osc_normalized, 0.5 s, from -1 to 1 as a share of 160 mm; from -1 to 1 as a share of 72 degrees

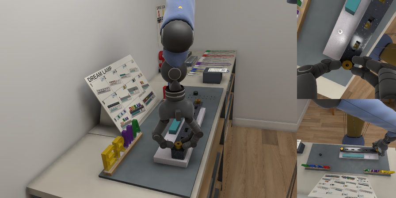R 563 205 935, -1 0 -100, -91 -42 1, 26, tips 0 -25 158, 15 23 161, -15 23 160. Base. Camera 372 836 1392, 37 -84 -39, -92 -37 -9

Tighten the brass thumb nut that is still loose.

[-0.013, 0.009, -0.003, 0.004, 0.000, 0.766, 0.66, 0.000, 0.000, 0.000, 0.000, 0.000, 0.000, 0.000, 0.000, 0.000, 0.000, 0.000, 0.000]
